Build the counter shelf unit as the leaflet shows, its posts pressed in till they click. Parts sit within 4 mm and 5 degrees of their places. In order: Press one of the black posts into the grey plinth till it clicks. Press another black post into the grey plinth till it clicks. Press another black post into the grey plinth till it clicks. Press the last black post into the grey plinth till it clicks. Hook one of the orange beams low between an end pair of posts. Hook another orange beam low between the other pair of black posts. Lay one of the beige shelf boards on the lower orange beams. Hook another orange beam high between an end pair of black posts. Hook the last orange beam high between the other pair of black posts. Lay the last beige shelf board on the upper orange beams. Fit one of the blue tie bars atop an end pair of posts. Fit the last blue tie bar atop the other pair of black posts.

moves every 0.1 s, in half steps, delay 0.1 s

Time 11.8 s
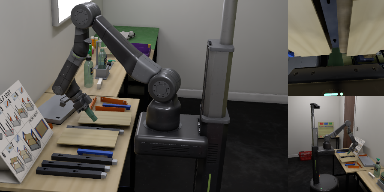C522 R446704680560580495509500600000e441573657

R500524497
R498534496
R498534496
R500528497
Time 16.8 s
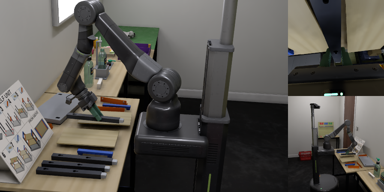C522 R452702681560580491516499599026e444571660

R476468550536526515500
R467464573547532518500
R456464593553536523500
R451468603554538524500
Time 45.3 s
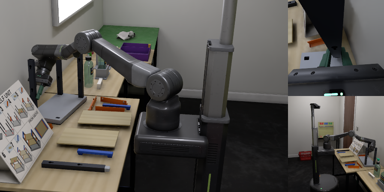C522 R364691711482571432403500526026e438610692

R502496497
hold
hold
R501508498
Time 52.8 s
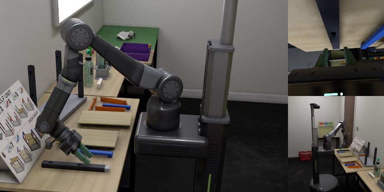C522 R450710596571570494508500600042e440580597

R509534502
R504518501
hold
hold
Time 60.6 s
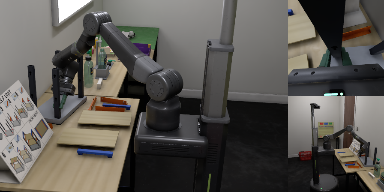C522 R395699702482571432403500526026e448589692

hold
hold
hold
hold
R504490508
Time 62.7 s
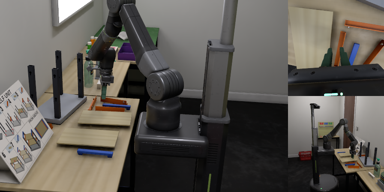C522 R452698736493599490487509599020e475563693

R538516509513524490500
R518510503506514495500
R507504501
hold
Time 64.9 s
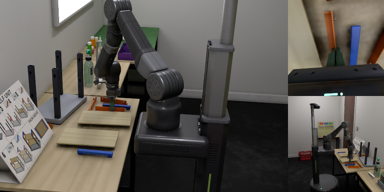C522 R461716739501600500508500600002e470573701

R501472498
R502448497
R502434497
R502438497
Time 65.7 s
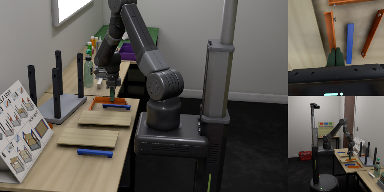C522 R462702739501600500508500600002e475563694

hold
hold
R480486503500502500500
R457476507498506499500
R423472514498506499500
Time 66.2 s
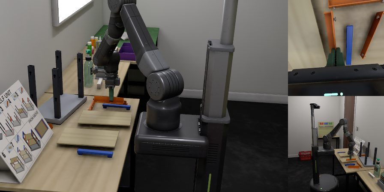C522 R459701740501600500509500600002e475563694

R400474519498506499500
R384474522500508500500
R380476521500508500500
R379476520499506502500
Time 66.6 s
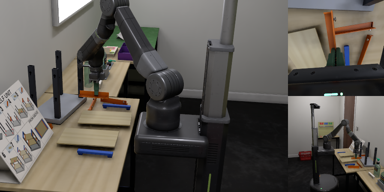C522 R437695744502600499515501599002e467566691

R378476517500506503500
R380474518502508504500
R384474522502510504500
R401478530502510501500
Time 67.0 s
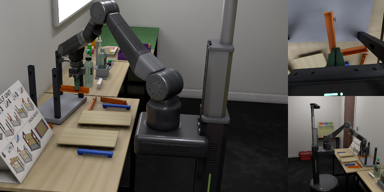C522 R413691748501600499519501598002e457575690

R426484537502508501500
R463488542500506503500
R495492546500504503500
R512496550
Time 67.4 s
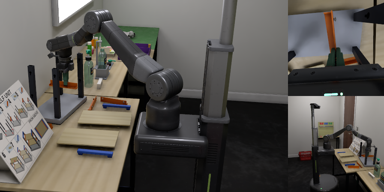C522 R397688757500600499526501597002e450586692

R516498551
R514498544
R510498530
R506498515
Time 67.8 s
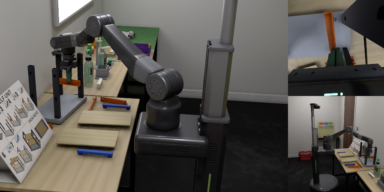C522 R399688767500600499526501597002e451592698

hold
hold
hold
R503496502503500500500
R507494508
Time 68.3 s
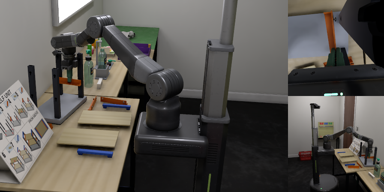C522 R400688769500600500526500597002e451594700

R507494510
R506496512
R504498511
R504498508
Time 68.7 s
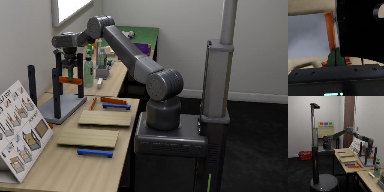C522 R401687771500600501526499597002e452594701

R505500506
R503502502500502500500
R503508500
R501514498
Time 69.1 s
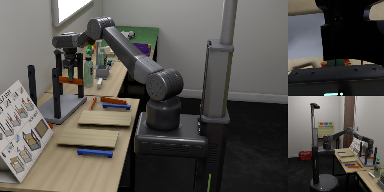C522 R401688772500600500526500596002e452596702

R502518497
R502516497
R502510497
hold
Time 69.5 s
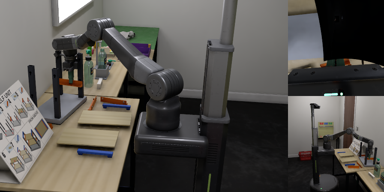C522 R401691772500600500526499596002e451598702

hold
R502502497500500500500
R502498497500500500515
R502496497
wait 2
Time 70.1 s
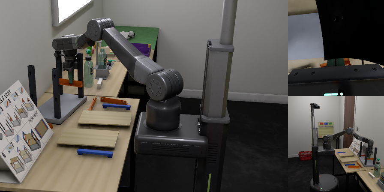C522 R401691772500600500526499596002e451597702

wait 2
R501496498
R501484498
R501470498
R501462498
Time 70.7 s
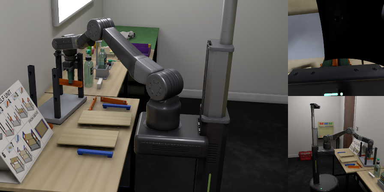C522 R401690772501600500526499596017e451597702

R500464493
R495472474
R488480450
R483482434
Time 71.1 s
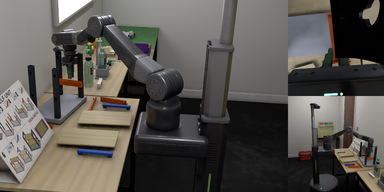C522 R401683770500600500526499596017e452592700

R485484428500502500504
R490488437500508500500
R499496449500518500500
R522510459498540499500
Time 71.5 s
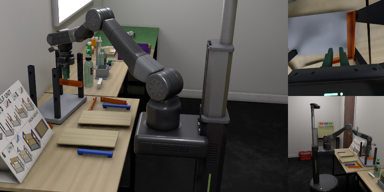C522 R397680757500600501529499596017e451583691

R545524464498558499500
R564532473500568500500
R575538482500572497500
R582540495498572499500
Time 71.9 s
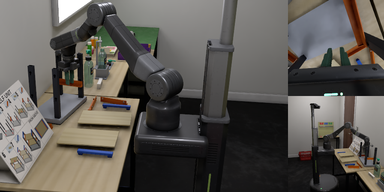C522 R405685749501600500563499578021e454577688

R584540506500572500500
R584538519502572501500
R579538525502568501500
R564536525502558501500
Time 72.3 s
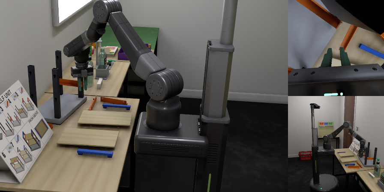C522 R420693750501600499591499541021e460574693

R548532519502548501500
R530524513502536501500
R515514507500522500500
R506506502500510500500
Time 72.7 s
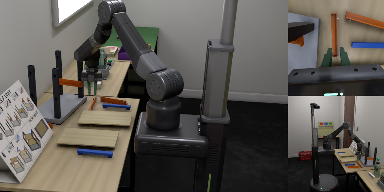C522 R433701755500600500600500498021e464576698

hold
hold
hold
R502516497
R502536497
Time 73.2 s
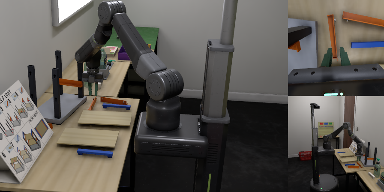C522 R434702756500600500600500494021e464577699

R502548497
R501546496
R501540496
R501532498
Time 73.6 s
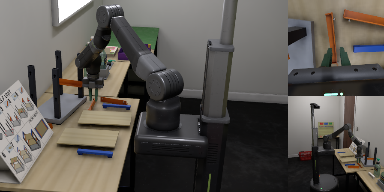C522 R434711756500600500600500494021e461583701

R501518498
R501504498
hold
R501498498500500500480
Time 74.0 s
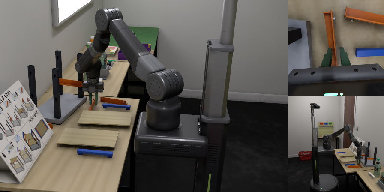C522 R434716755500600500600500494021e460586703

hold
hold
hold
R501492498
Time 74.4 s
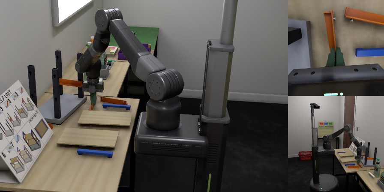C522 R434716755500600500600500494002e460586703

R501470498
R501446498
R501434498
R501438498
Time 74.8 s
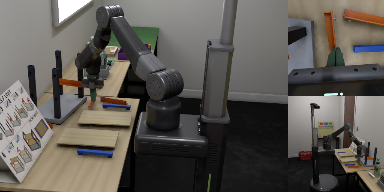C522 R434709756500600500600500494002e461582701

R501460498
hold
hold
hold
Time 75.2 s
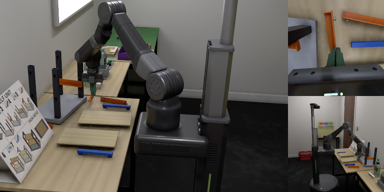C522 R434702756500600500600500494002e464577699

R496484489501514498500
R486468482501532498500
R468452473500550497500
R450446469498562496500
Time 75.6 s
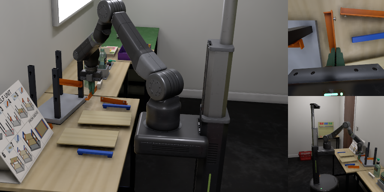C522 R431698753501600500598499478002e463575697

R438446472498570496500
R435448480500572497500
R430452489501574498500
R424458494502574501500
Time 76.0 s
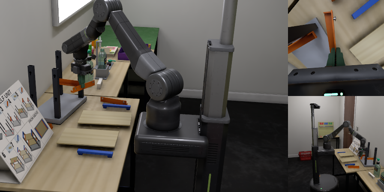C522 R418687748503600498574496433002e460572690

R417466499503572502500
R418474505503568502500
R434482504503556502500
R454486505503540502500
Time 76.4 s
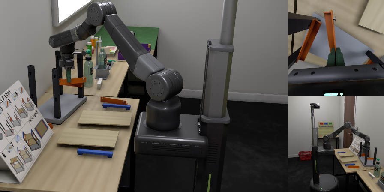C522 R402681749502600498536498407002e454577688

R476490502503520502500
hold
R502498497
hold
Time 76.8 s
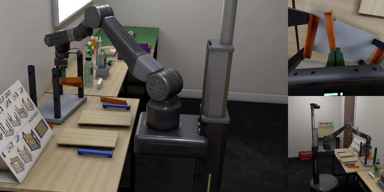C522 R396680749500600500518500402002e451580687

B500501500
R501498498 B500510500
B500524500
B501537500
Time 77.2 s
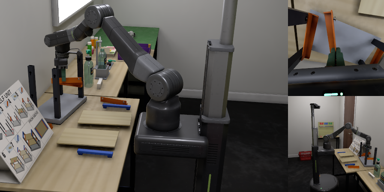C522 R395680748500600500518499402002e451579686

B501540500
B501531500
B500515500
hold
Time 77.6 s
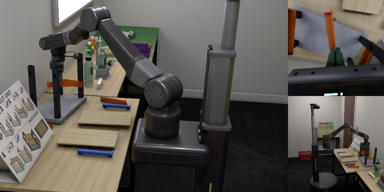C522 R393679731500600500518500402002e449579671

hold
hold
hold
hold
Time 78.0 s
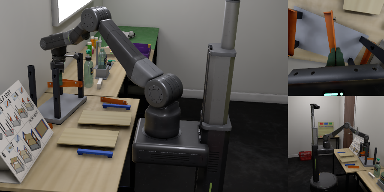C522 R394680733500600500518500402002e449580671

R492504494500510500500
R480514490500524500500
R463524482500538500500
R454528477502548501500
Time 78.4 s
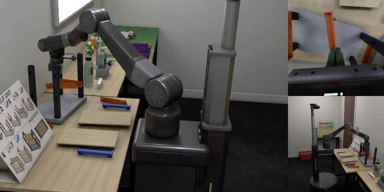C522 R391682731500600500506500400002e448581670

R457528474502546501500
R465520473500538500500
R477508464499522502500
R485500453
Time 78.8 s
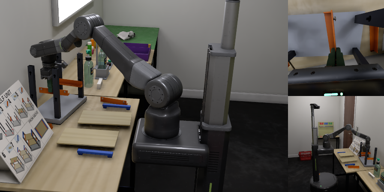C522 R382688726500600500476500403002e442588668

R489496449
R488496450500500500500
R491498460
R495498471
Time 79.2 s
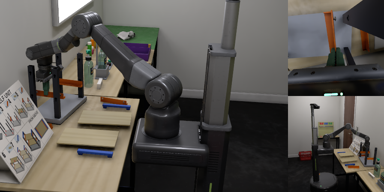C522 R379688716500600500474499403002e441585663

R499496484
hold
hold
hold
hold
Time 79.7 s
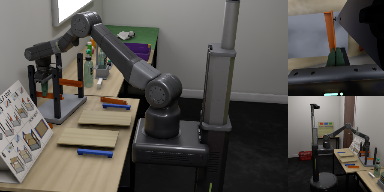C522 R378688713500600499474499403002e440583661

R499498492
R497496488
R495496486502502501500
R497496485
R498498486
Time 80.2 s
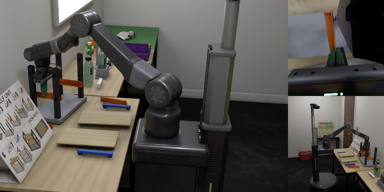C522 R377687712499600500474500404002e440583660

R499498489
R499500489
R501504496
R501510496
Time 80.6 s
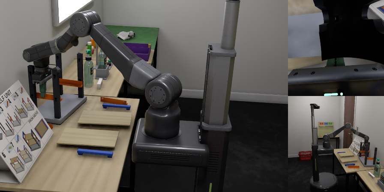C522 R377687710499600500473500404002e440582659

R502516497
R502518497
R501518498
R501510498500500500500
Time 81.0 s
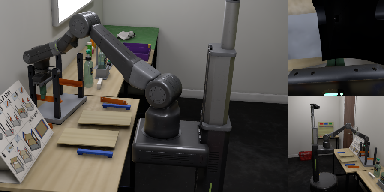C522 R377691710499600500474500404002e439584659

hold
hold
R502502497
R501498498500500500515
hold
